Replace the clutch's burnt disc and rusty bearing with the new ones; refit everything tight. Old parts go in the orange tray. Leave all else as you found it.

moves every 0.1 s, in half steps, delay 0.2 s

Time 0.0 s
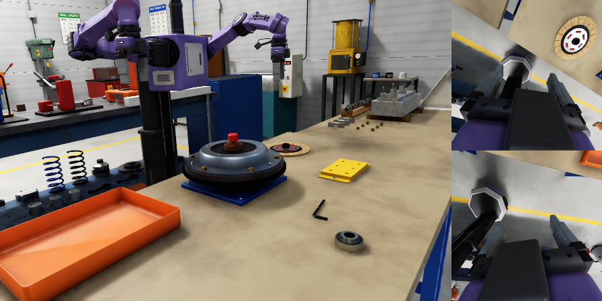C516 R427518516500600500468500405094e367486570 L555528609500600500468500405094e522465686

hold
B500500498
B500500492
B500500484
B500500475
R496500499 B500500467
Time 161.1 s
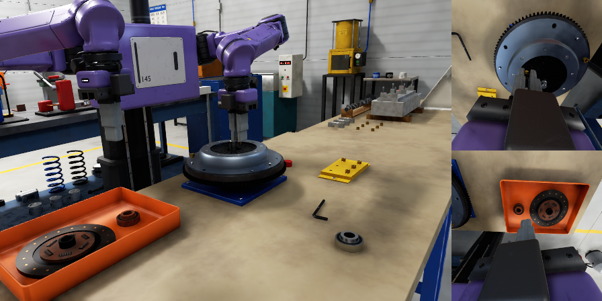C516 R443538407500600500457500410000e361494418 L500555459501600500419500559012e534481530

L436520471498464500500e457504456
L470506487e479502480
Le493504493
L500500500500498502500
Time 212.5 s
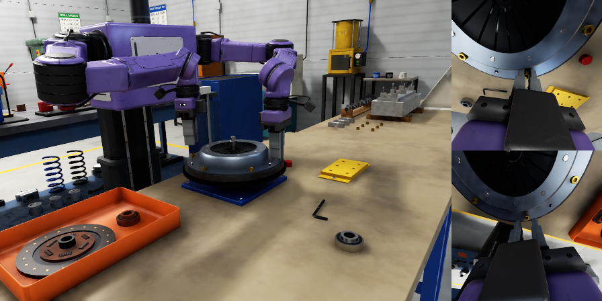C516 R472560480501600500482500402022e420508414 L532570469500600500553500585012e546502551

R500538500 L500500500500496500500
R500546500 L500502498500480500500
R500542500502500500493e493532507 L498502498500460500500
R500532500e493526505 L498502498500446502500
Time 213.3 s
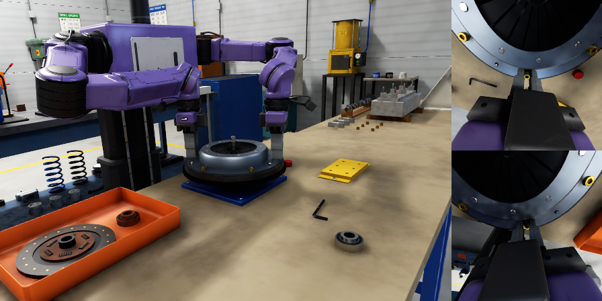C516 R472570480500600501482501402015e418514415 L532570469500600500522500597015e546500551

R484500489e479500494 L516498511
R521500481 L479498519
R551500484 L448500518
R556498495 L442500505
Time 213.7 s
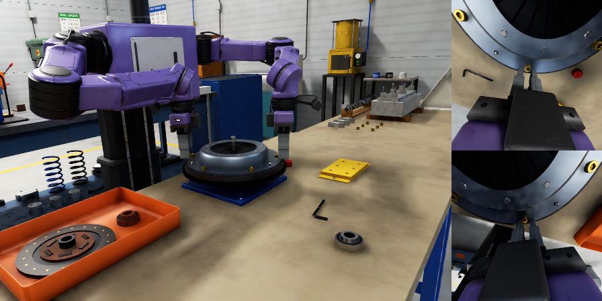C516 R468571480500600502483501402016e415515415 L536570469500600499517501599016e547500552

R529498509e532502514 L471500489
R483498517e506504503 L517500481e490508484
R448500518e481504495 L550500482e493512493
R446500505e467498490 L552500494
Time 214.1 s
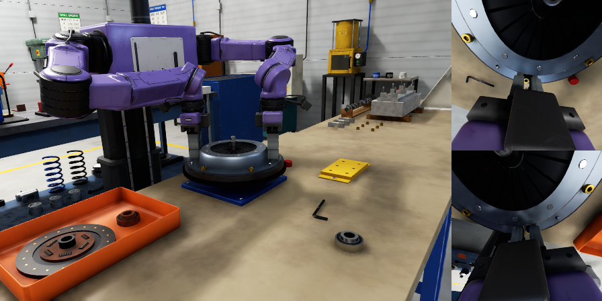C516 R474570480500600500483500402017e420515416 L530570469500600500517500599016e546499550

R471500491e469498491 L527498509
R517500483e496498499 L481498519
R549500484e521502508 L448500518
R554498495e535502512 L444500505
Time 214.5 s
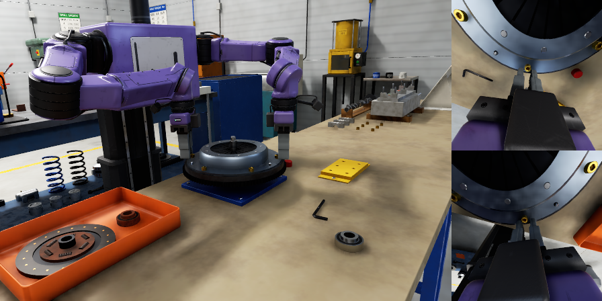C516 R468571480500600501483501401016e415515415 L536570469500600499517501599016e547500552

R529498509 L473502489
R483498517 L517502481
R451500516498500500500 L550500482
R448500506e467500488 L552498494
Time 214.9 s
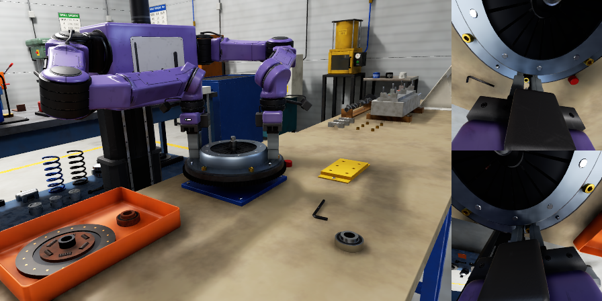C516 R474570480500600500483500402017e420515416 L530571469500600500517500598016e546499550

R471500493 L527498509
R515500484 L481498517e506500515
R549500484 L448500518e503502509
R554500495 L444500505
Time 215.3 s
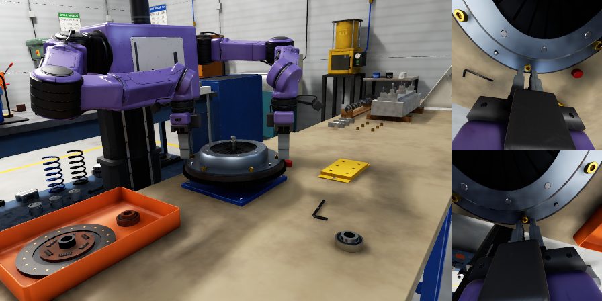C516 R468570480500600500483500401016e416514415 L537570469500600500517500598015e546499551

R529498507 L471500491
R483498517 L517502483
R449500516e477502492 L550500482
R448500506e467504490 L552500492
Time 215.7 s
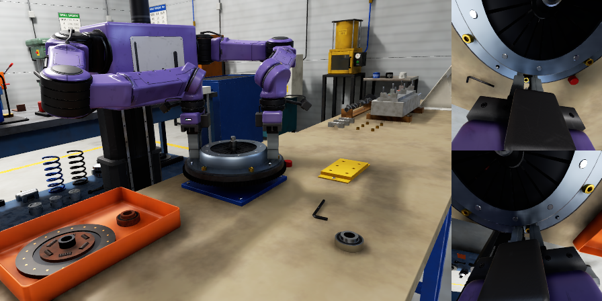C516 R475571480500600500483500402016e420514416 L530570469500600500518500598016e546500551

R471500493e469504491 L527498507
R517500485e496502499 L485498516
R551500484e521502508 L451500516
R554500495 L446502505
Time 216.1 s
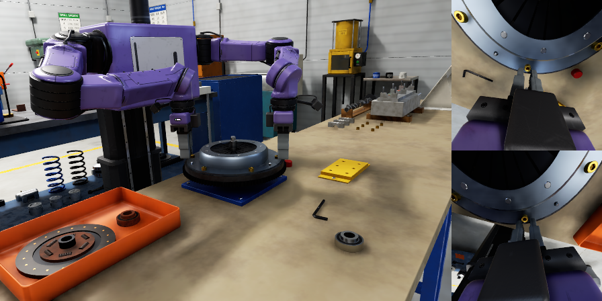C516 R468570480500600500483500401016e416514415 L536570469500600500517500598015e546500551

R529498507 L471502493
R485500516 L515500484
R453500514 L547500484e497508493
R450500506 L550498494
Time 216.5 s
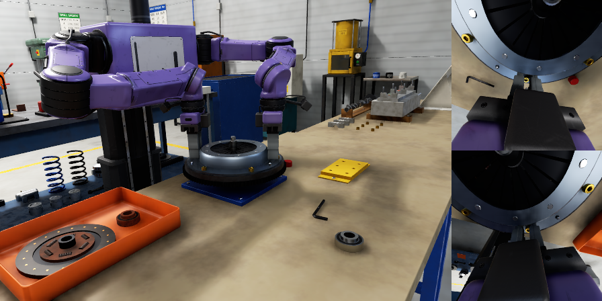C516 R474570480500600499483499402016e420514416 L530571469500600500518500598016e546499550

R473500493 L529498507
R517500485e494504499 L486500514
R549500486e519506507 L453500514
R552500494e531506511 L446500505
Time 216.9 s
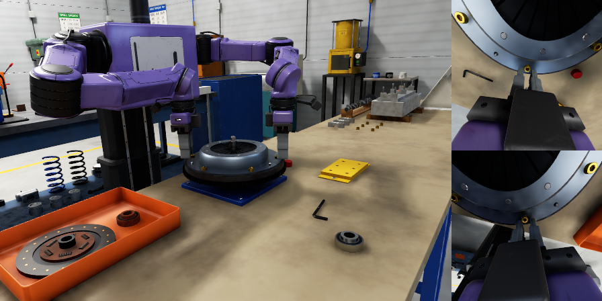C516 R469570480500600501483501401016e416514415 L536570469500600499517501599016e547500551

R525500506 L471500493
R481498515 L513500484
R451498516 L545500483
R450500506 L550500494
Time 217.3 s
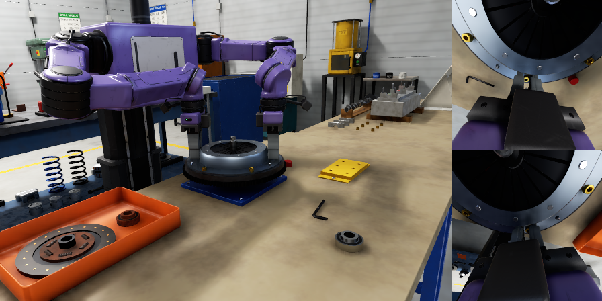C516 R474570480500600499483500402017e420514416 L530570469500600500517500598016e546499550

R472500495 L532498505
R506500491e492506499 L497498508e504504511
R529496497502500500507 L473496506500500500507e500504500
R531488497 L469488501500500500500
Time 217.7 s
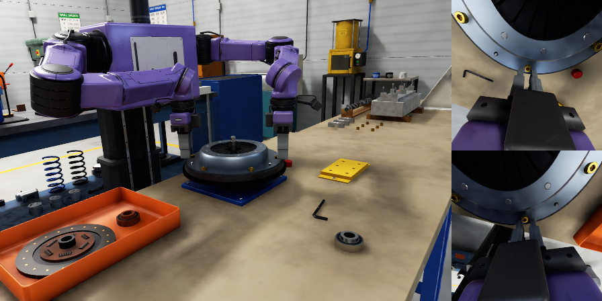C516 R468570480500600500483500401016e416514415 L536570469500600500517500598015e547499551

R514476502500500500500 L482476501
R502462500 L494462499
R500456500 L498456500
R500466500 L500466500
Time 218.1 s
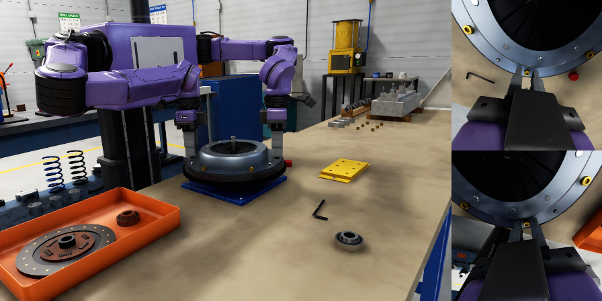C516 R472567480500600500483500402022e419512415 L532567469500600500517500599022e547498551

Re500494498
L500496500
hold
hold
